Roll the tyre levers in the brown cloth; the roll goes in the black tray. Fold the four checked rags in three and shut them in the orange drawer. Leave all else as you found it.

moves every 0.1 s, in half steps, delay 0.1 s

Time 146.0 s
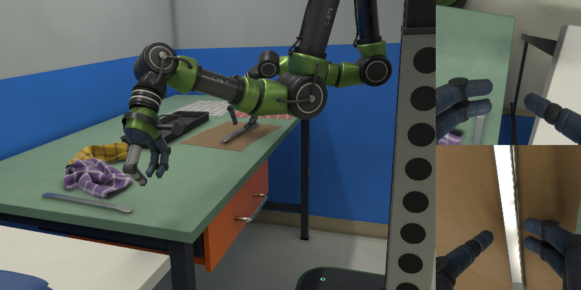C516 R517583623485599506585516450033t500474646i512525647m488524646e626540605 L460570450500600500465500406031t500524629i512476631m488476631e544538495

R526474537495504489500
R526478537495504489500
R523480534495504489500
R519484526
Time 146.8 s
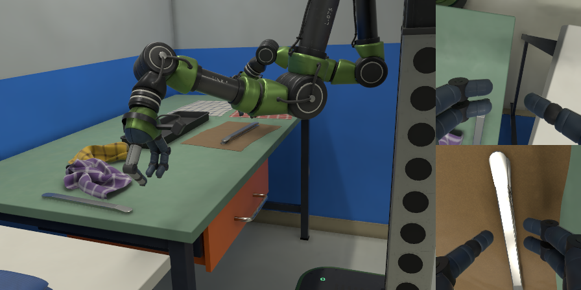C516 R523577632494600502584506447033t500474646i512525647m488524646e623541603 L460570450500600500465500406031t500524629i512476631m488476631e544538495

hold
R502500501
hold
hold
Lt500507507i500494506m500494506
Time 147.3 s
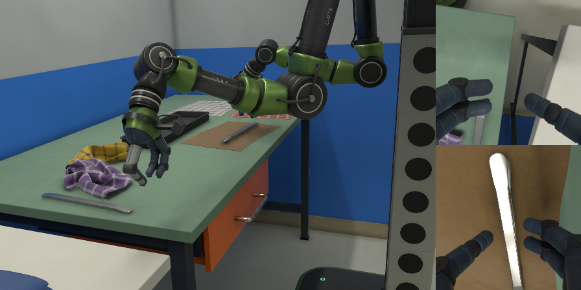C516 R523577632495600502584505447033t500474646i512525647m488524646e623541603 L460570450500600500465500406031t500524629i512476631m488476631e544538495

Lt500523516i500479515m500479515
Lt500539516i500462516m500462516
Lt500538509i500459509m500459509
hold
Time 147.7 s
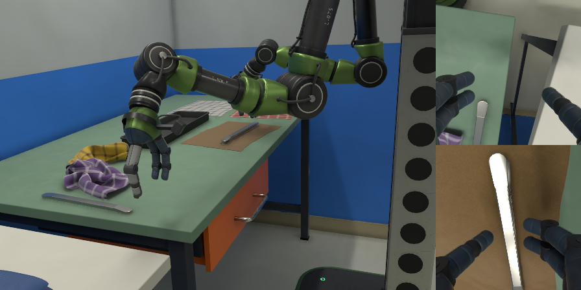C516 R523577632495600502584505447033t500474646i512525647m488524646e623541603 L460570450500600500465500406092t500555646i512446648m488446648e544538495

Lt500513498i500487498m500487498
Lt500506499i500496499m500496499
hold
Lt500496500i500504500m500504500
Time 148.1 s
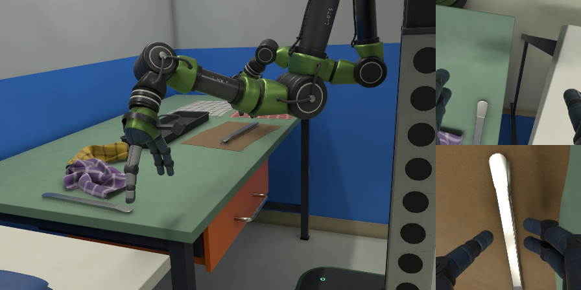C516 R523577632495600502584505447033t500474646i512525647m488524646e623541603 L460570450500600500465500406126t500575646i512426647m488426647e544538495

R502498501 L500498502t500488500i500512500m500512500
R503498503500502500500 L497498505i500511500m500511500
R504498509500504500500 L490500511t500490499i500510499m500510499
R505496513500506500500 L485500514500502500500t500489499i500511499m500511499
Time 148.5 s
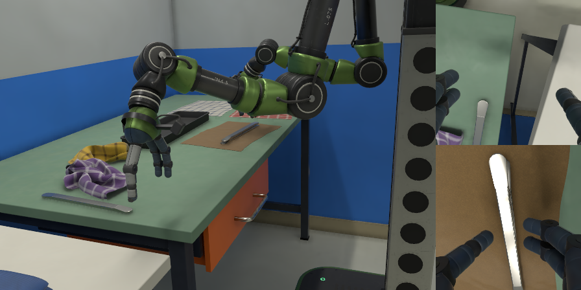C516 R523577632495600502584505446033t500474646i512525647m488524646e623541603 L459570451500600500465500406106t500562646i512439647m488439647e543538495

R506496517500506500500 L478502520t500489500i500511500m500511500
R507494521500508500500 L473502523t500488500i500512500m500512500
R510494524500508500500 L469504526500502500500t500487500i500513500m500513500
R511494526500510498500 L466504529t500488500i500512500m500512500
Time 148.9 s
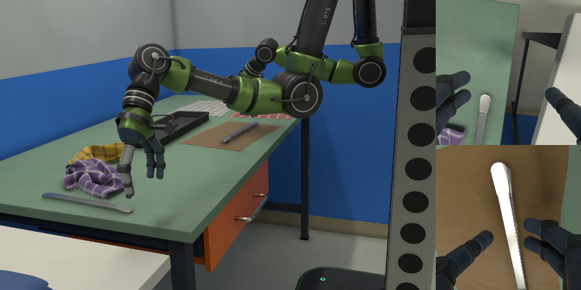C516 R524577635495600502582505443033t500474646i512525647m488524646e622541602 L455571454500600500465500406080t500549646i512452647m488452647e541538495

R511494526500510498500 L466502529t500488500i500512500m500512500
R509494527498510499500 L464502529500502502500t500488500i500512500m500512500
R510496524498510499500 L466502529500504502500t500488500i500512500m500512500
R510494524500510500500 L466502529t500489500i500512500m500512500
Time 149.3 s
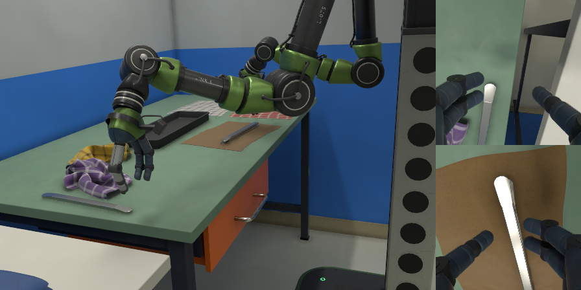C516 R525576640496600501578503438033t500474646i512525647m488524646e621541602 L448571459500600500463500407047t500532646i512468647m488468647e536536495

R511494526500510500500 L466502531t500493498i500505499m500505499
R511494526500510500500 L466504529500502500500t500497500i500502500m500502500
R511494526500510498500 L464502529t500495499i500504499m500504499
R511496526500510498500 L464504529500504500500t500486496i500511497m500511497
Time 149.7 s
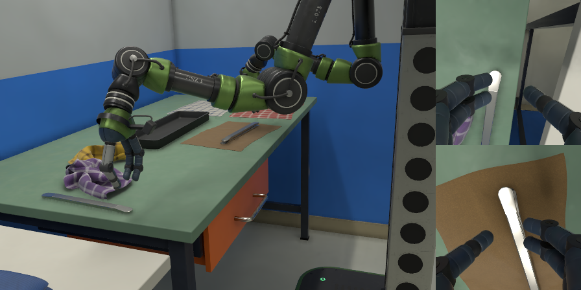C516 R526575643496600501575503434033t500474646i512525647m488524646e620541602 L443572463500600500462500407035t500526645i512474646m488474646e533535496

R508496525500510498500 L464502529t500499500i500501500m500501500
R509494527500510498500 L466502529t500494498i500506499m500506499
R508494525500510498500 L466502529500502500500t500507503i500496502m500496502
R511494526500510498500 L466502529
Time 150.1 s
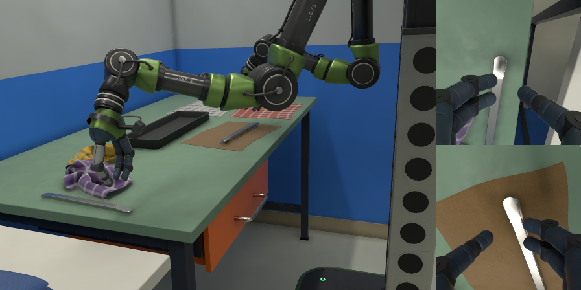C516 R528574647498600501571502430033t500474646i512525647m488524646e619541602 L437573468500600500461500408021t500518643i512480645m488480645e529533497

R511494526500510498500 L466502531500504500500t500506502
R511494526500510500500 L466502529
R510494524500510500500 L466504529
R510494524500510500500 L464504529500502502500
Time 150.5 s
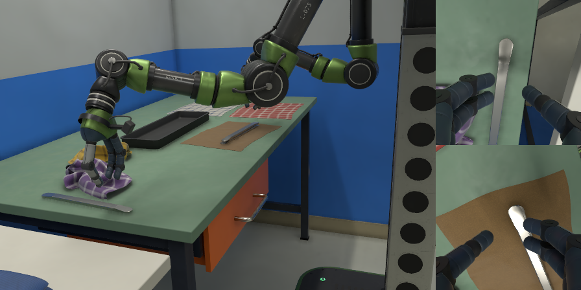C516 R529573652499600500567501426033t500474646i512525647m488524646e617541602 L431574472501600500459500409031t500524646i512477647m488477647e524531498

R508494525500510498500 L464504529500502502500
R509494527500512498500 L466504529500504502500
R509494527500512498500 L465508527
R511494526500512500500 L467512525
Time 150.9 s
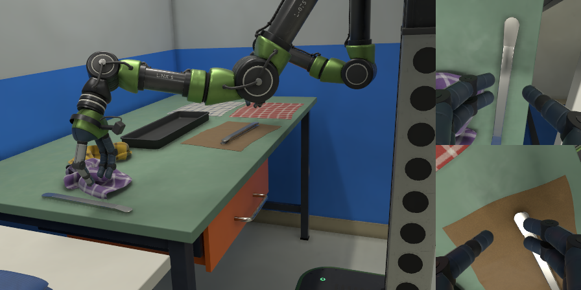C516 R530573656499600500563501422033t500474646i512525647m488524646e615542603 L425575477500600500458500409031t500525646i512477647m488477647e519528499

R511494528500512500500 L466516523500502500500
R509494529500514500500 L468520520500502500500
R509494527500514500500 L468522520
R508496525500514500500 L469522518500502502500
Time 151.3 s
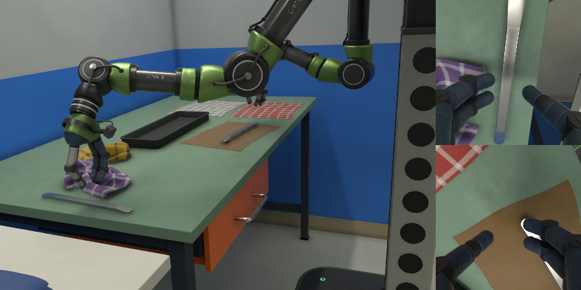C516 R531572660499600500557500418033t500474646i512525647m488524646e613542604 L419578481500600500457500410031t500525646i512477647m488477647e514524501

R508496523500512500500 L473520517500502502500
R507496519500510500500 L479516513
R505496513500508500500 L486510510500502500500
R504498509 L491506506
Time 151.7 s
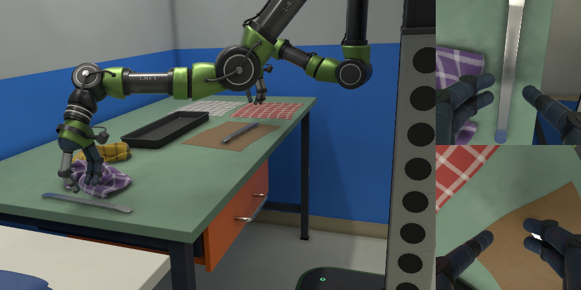C516 R532571664499600500551500414033t500474646i512525647m488524646e611542605 L414582483500600500456500410031t500525646i512477647m488477647e509521501

R503498505 L495502503
hold
hold
hold
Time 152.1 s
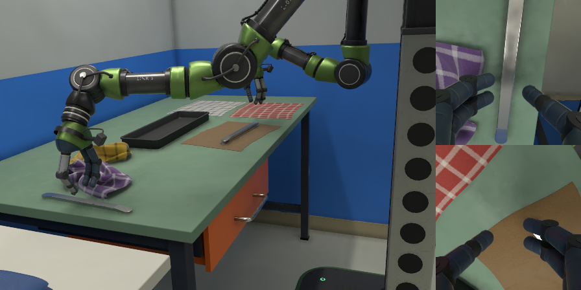C516 R532571665500600500550500413033t500474646i512525647m488524646e611542605 L413582484500600500455500410031t500525646i512477647m488477647e507520502

L502500501
L502504501
L502510501
L502516500
L502522500
L502526500
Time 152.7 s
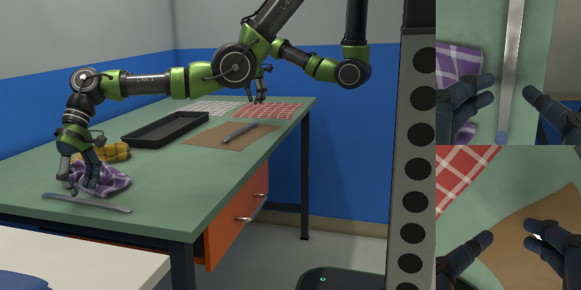C516 R532571665500600500550500413033t500474646i512525647m488524646e611542605 L413584484500600500455500410031t500525646i512477647m488477647e507519502

L502524500
L502522500500502502500
L502516500
L502510500
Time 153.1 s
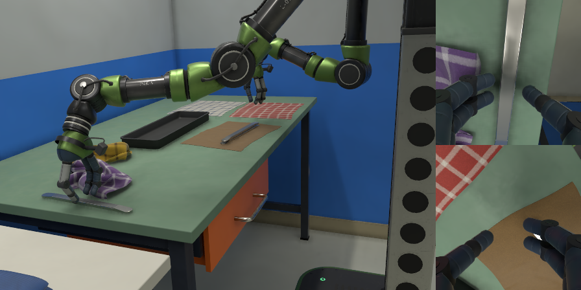C516 R532571665500600500550500413033t500474646i512525647m488524646e611542605 L413588484500600501455501411031t500525646i512477647m488477647e507519502

hold
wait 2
L502498501
L502500501
L502502501
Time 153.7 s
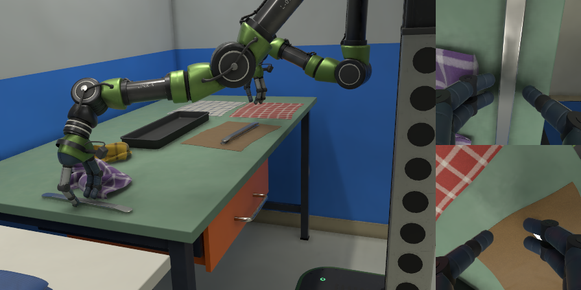C516 R532571665500600500550500413033t500474646i512525647m488524646e611542605 L413590484500600501455500411031t500525646i512477647m488477647e507519502

hold
L502502500
L502502500
L502502500
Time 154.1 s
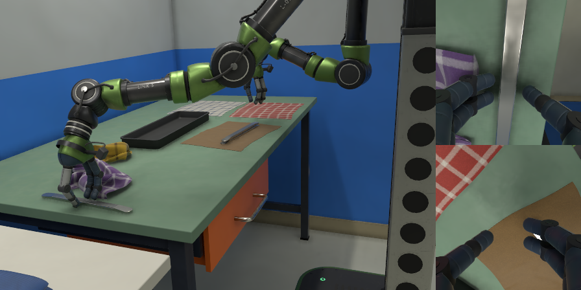C516 R532571665500600500550500413033t500474646i512525647m488524646e611542605 L413590484500600501455500411031t500525646i512477647m488477647e507519502

L502502500
L502502501
L502504501
L502498500
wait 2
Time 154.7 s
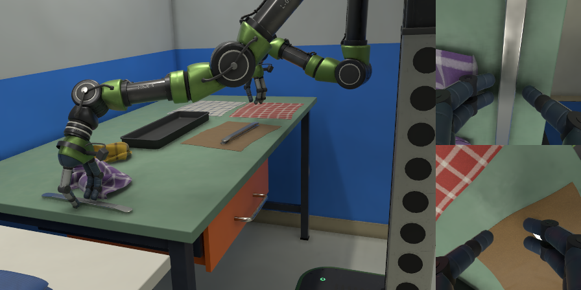C516 R532571665500600500550500413033t500474646i512525647m488524646e611542605 L413591484499600501455500411031t500524645i512477647m488477647e506519502

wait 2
L502498501
Lt500497500i500503500m500503500
Lt500495500i500505500m500505500
Li500505500m500505500
Lt500495500i500505500m500505500
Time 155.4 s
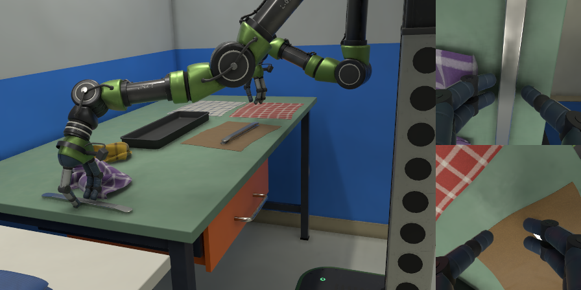C516 R532571665500600500550500413033t500474646i512525647m488524646e611542605 L413591484500600501455500411024t500521645i512480647m488480647e506519502

Lt500495500i500501500m500501500
Lt500495500
Lt500498499i500503499m500503499
Lt500497498i500505498m500505498
hold
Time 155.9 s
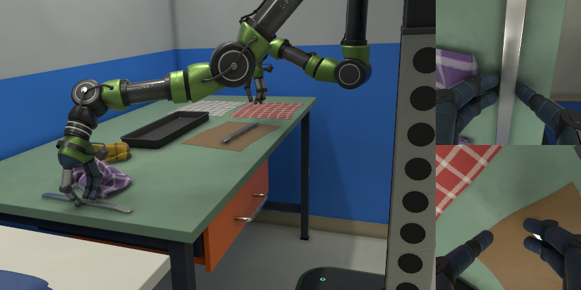C516 R532571665500600500550500413033t500474646i512525647m488524646e611542605 L413591484500600501455500411020t500518645i512481647m488481647e506519502

Lt500496499i500505499m500506499
Lm500505499
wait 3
L503500497
L503500495498498500500
L504500493
L505500488500496498500
L508500484500494498500
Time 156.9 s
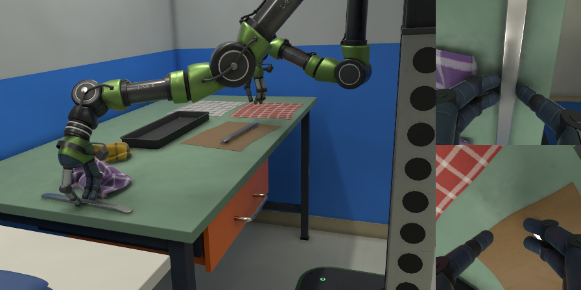C516 R532571665500600500550500413033t500474646i512525647m488524646e611542605 L413591483499600500455500411018t500518645i512482647m488482647e506519502

L509500477500492500500
L510500475500492500500
L512500474500492500500
L512500474500492500500
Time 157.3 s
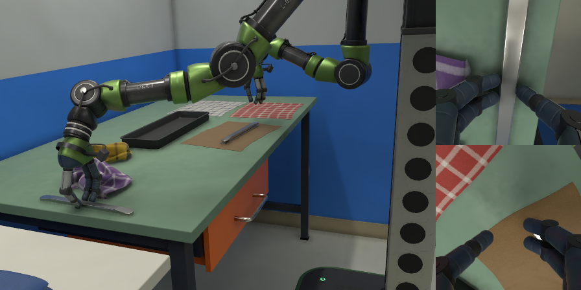C516 R532571665500600500550500413033t500474646i512525647m488524646e611542605 L414591480500600500459500409018t500518645i512482647m488482647e507519500

L512500474
L512500474498496500500
L512500474
L512500474
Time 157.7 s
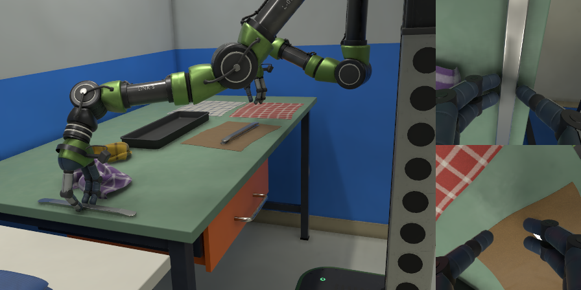C516 R532571665500600500550500413033t500474646i512525647m488524646e611542605 L415591476500600500462500408018t500518645i512482647m488482647e507520499

L513500476
L511500479
L510500483
L507500486
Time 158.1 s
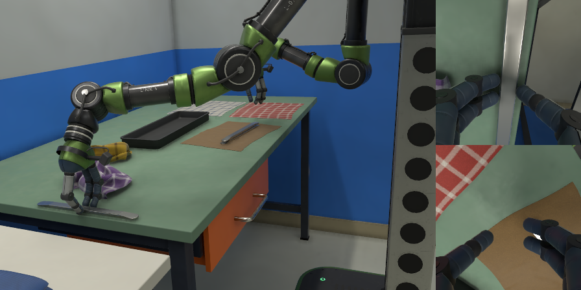C516 R532571665500600500550500413033t500474646i512525647m488524646e611542605 L417591473500600499462499407018t500518645i512482647m488482647e509521498

L506500490
hold
hold
hold
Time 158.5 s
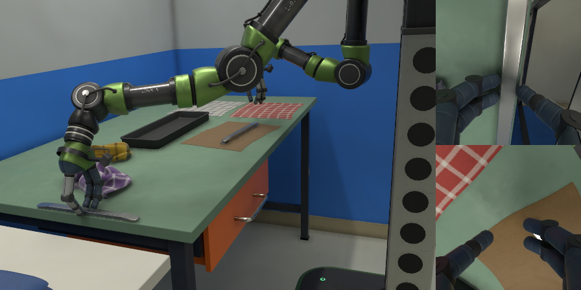C516 R532571665500600500550500413033t500474646i512525647m488524646e611542605 L418591471500600500462499407018t500518645i512482647m488482647e510521497

L501500498
L501500496
L501500494
L500500492
L498500492
hold
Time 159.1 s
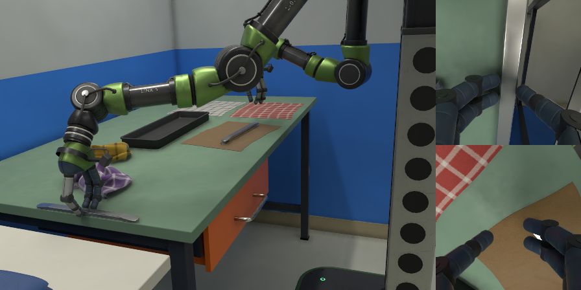C516 R532571665500600500550500413033t500474646i512525647m488524646e611542605 L418591470500600499462499407018t500518645i512482647m488482647e509521497

L499498496
hold
L501500498500500500500
hold
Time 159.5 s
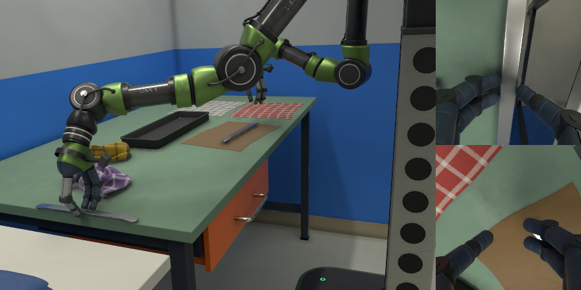C516 R532571665500600500550500413033t500474646i512525647m488524646e611542605 L417591469500600499462500407018t500518645i512482647m488482647e509520496

hold
L502500500502500500500t500497499i500503499m500503499
L502500500504500499500t500499500i500501500m500501500
L502500500505500497500t500501500i500499500m500499500
L502502500509500496500t500502500i500498500m500498500
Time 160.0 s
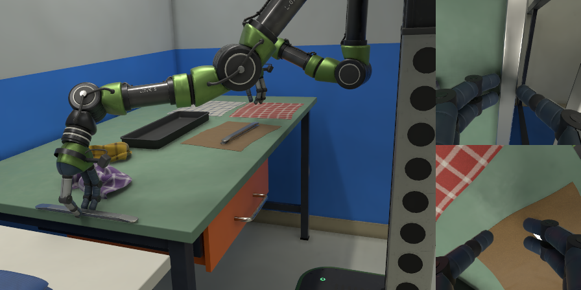C516 R532571665500600500550500413033t500474646i512525647m488524646e611542605 L417591469500600501462501407019t500518645i512482647m488482647e509520496

L501502498513500495500t500502500i500498500m500498500
L501504498517500494500t500502500
L501502498519500493500
L501504498518500491500i500499500m500499500
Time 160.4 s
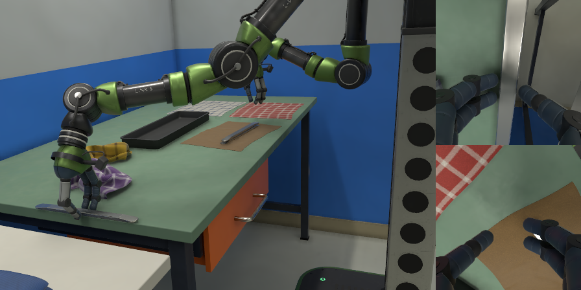C516 R532571665500600500550500413033t500474646i512525647m488524646e611542605 L417591469504599510462510408023t500521645i512480647m488480647e506517493

L502504500518500491500i500498500
L501502498518500491500m500498500
L502502500517500494500
L502502500515500494500
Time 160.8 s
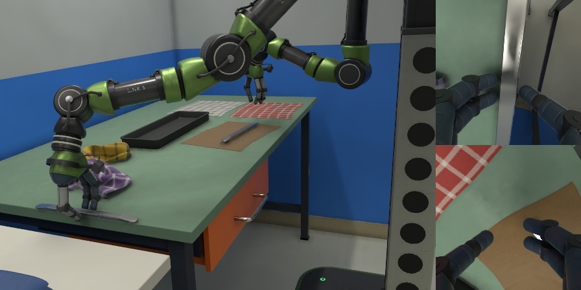C516 R532571665500600500550500413033t500474646i512525647m488524646e611542605 L417592469509598519463521409025t500521645i512479646m488480646e502514491

L502500500512500497500i500500501
L502500500508500498500
Li500501500
Lm500501500
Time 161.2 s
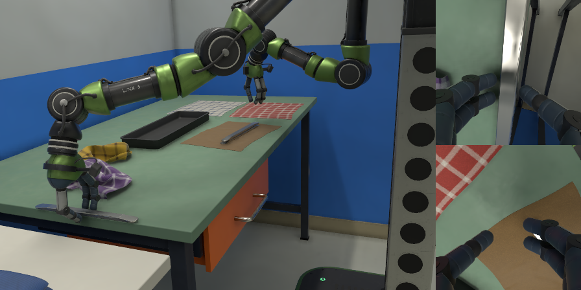C516 R532571665500600500550500413033t500474646i512525647m488524646e611542605 L417592469511596525463527411025t500521645i512479647m488479646e499510488

hold
L502498501
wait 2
Lt500495500i500505500m500504500
hold
Lt500501500i500505500m500504500
